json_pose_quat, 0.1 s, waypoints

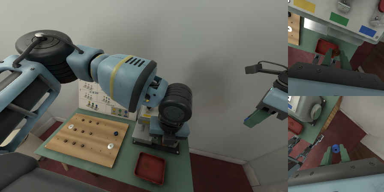R 448 -267 251, 1 0 -100, 75 -66 0, 25. L 375 -17 137, 1 0 -100, 12 -99 0, 25. Base. Head 13 41. Camera 204 19 504, 73 17 -66, 23 -97 0
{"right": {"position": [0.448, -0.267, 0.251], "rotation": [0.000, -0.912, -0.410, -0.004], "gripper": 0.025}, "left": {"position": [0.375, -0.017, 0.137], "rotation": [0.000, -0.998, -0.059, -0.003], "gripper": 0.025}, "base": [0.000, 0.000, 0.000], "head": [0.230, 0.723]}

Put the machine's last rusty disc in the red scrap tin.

{"right": {"position": [0.448, -0.267, 0.252], "gripper": 0.018}, "left": {"position": [0.361, -0.013, 0.115], "rotation": [0.000, -0.999, -0.035, -0.001], "gripper": 0.023}, "head": [0.228, 0.723]}
